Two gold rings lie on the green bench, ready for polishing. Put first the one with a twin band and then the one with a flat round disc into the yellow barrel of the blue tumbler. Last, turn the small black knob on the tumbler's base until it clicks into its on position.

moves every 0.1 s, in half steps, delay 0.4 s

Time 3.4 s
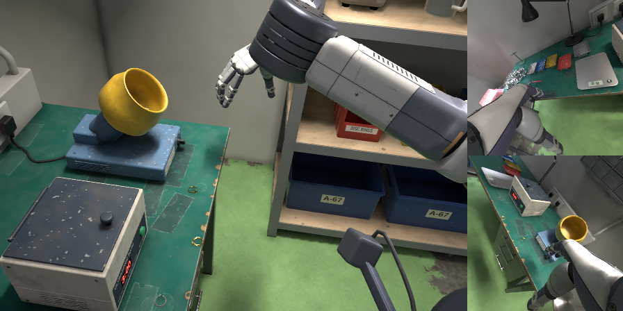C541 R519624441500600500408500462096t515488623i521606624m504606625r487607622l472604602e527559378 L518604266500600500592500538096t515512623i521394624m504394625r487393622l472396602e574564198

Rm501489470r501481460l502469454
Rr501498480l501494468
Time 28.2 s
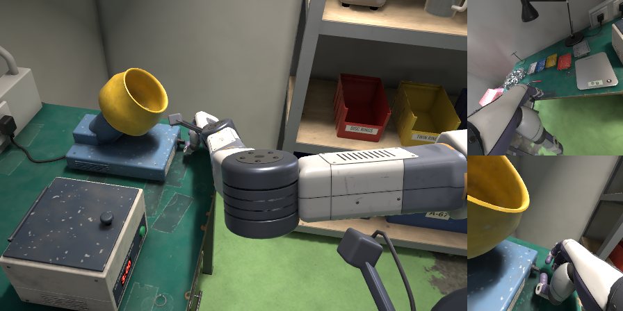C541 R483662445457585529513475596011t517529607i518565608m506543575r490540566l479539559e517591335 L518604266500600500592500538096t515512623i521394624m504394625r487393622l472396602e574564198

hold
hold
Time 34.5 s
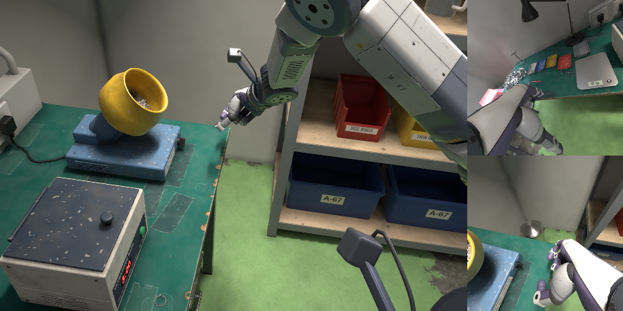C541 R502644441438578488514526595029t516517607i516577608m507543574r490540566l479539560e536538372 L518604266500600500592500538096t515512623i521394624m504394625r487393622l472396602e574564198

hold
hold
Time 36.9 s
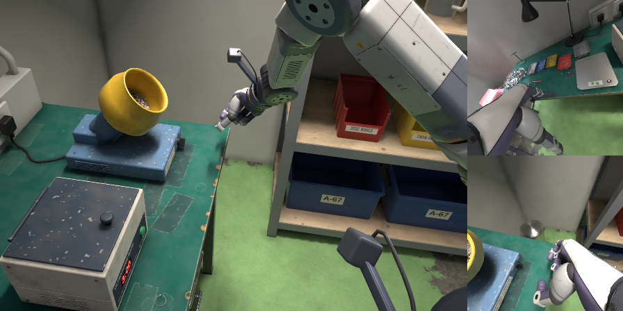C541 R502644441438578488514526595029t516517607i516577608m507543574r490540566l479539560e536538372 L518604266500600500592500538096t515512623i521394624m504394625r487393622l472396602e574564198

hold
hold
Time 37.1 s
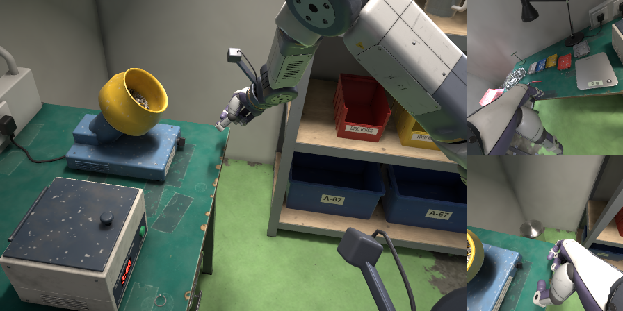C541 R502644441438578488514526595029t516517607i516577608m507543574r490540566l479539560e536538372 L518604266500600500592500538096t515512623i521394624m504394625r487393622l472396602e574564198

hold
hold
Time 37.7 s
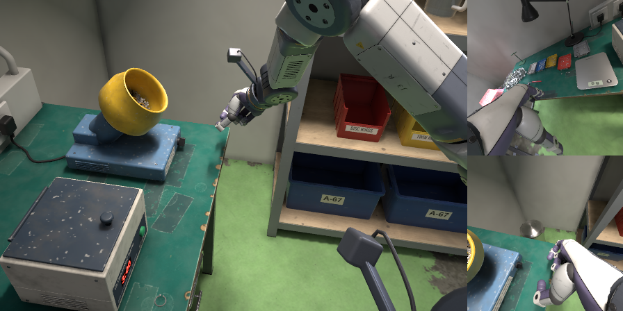C541 R502644441438578488514526595029t516517607i516577608m507543574r490540566l479539560e536538372 L518604266500600500592500538096t515512623i521394624m504394625r487393622l472396602e574564198

hold
hold
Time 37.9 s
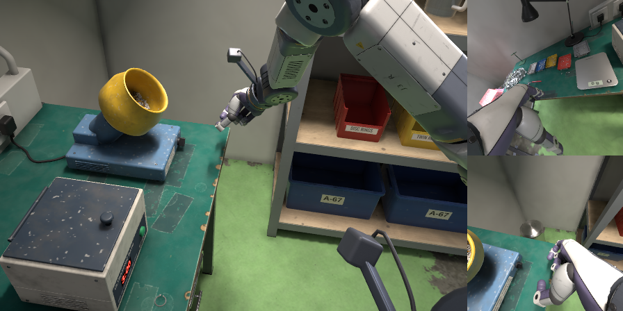C541 R502644441438578488514526595029t516517607i516577608m507543574r490540566l479539560e536538372 L518604266500600500592500538096t515512623i521394624m504394625r487393622l472396602e574564198

hold
hold
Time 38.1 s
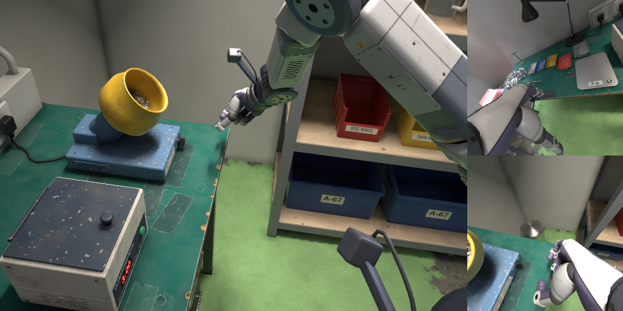C541 R502644441438578488514526595029t516517607i516577608m507543574r490540566l479539560e536538372 L518604266500600500592500538096t515512623i521394624m504394625r487393622l472396602e574564198

hold
hold
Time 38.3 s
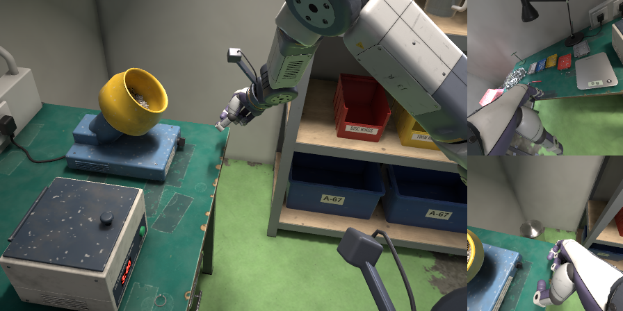C541 R502644441438578488514526595029t516517607i516577608m507543574r490540566l479539560e536538372 L518604266500600500592500538096t515512623i521394624m504394625r487393622l472396602e574564198

hold
hold
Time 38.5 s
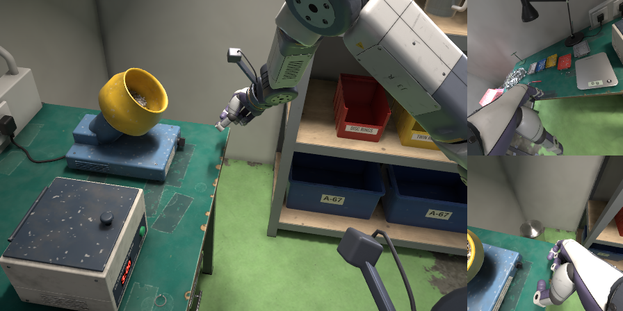C541 R502644441438578488514526595029t516517607i516577608m507543574r490540566l479539560e536538372 L518604266500600500592500538096t515512623i521394624m504394625r487393622l472396602e574564198

done
